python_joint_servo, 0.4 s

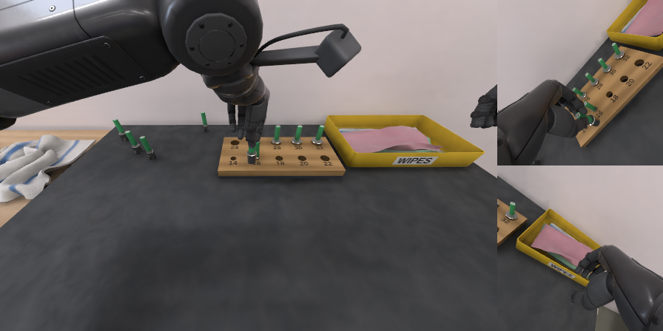R joints 139 73 -73 98 -94 98 -154, 521 -419 158, 0 0 -100, 100 -5 0, 31, tips 15 24 124, 21 70 125, 4 70 125, -13 71 122, -28 72 109. L joints 137 21 -82 100 80 -87 66, 552 -10 116, 6 2 -100, -97 26 -5, 4, tips 15 -37 124, 21 -55 125, 4 -57 126, -13 -50 121, -28 -52 109. Torso joints 71. Base. Head 0 22. Camera 275 -2 303, 73 0 -69, 0 -100 0
right.servo_j([2.418, 1.278, -1.283, 1.709, -1.632, 1.710, -2.686])
right.gripper.move(0.031)
right.move_thumb(0.015, 0.024, 0.124)
right.move_index(0.021, 0.070, 0.125)
right.move_middle(0.004, 0.070, 0.125)
right.move_ring(-0.013, 0.071, 0.122)
right.move_little(-0.028, 0.072, 0.109)
left.servo_j([2.396, 0.362, -1.431, 1.751, 1.393, -1.525, 1.148])
left.gripper.move(0.004)
left.move_thumb(0.015, -0.037, 0.124)
left.move_index(0.021, -0.055, 0.125)
left.move_middle(0.004, -0.057, 0.126)
left.move_ring(-0.013, -0.050, 0.121)
left.move_little(-0.028, -0.052, 0.109)
torso.move(0.071)
base.move(0.000, 0.000, 0.000)
head.move(0.001, 0.380)

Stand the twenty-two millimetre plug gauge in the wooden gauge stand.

right.servo_j([2.407, 1.282, -1.288, 1.714, -1.634, 1.699, -2.684])
right.move_thumb(0.015, 0.023, 0.124)
left.servo_j([2.381, 0.160, -1.449, 1.564, 1.371, -1.468, 1.112])
left.gripper.move(0.000)
left.move_thumb(0.015, -0.047, 0.121)
left.move_index(0.020, -0.052, 0.124)
left.move_middle(0.004, -0.049, 0.123)
torso.move(0.074)
head.move(0.000, 0.382)
